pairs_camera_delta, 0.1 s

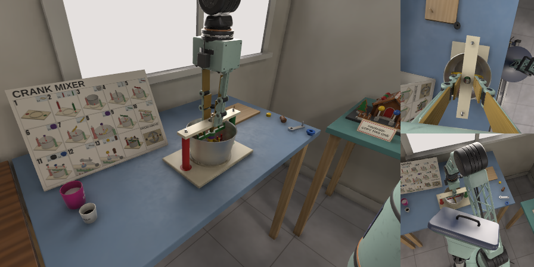R 40 -57 733, -3 86 51, 70 38 -60, 39. Base. Camera 488, 3 -86 -51

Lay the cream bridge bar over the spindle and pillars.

position x=+1 y=+4 z=+2 grip=-12
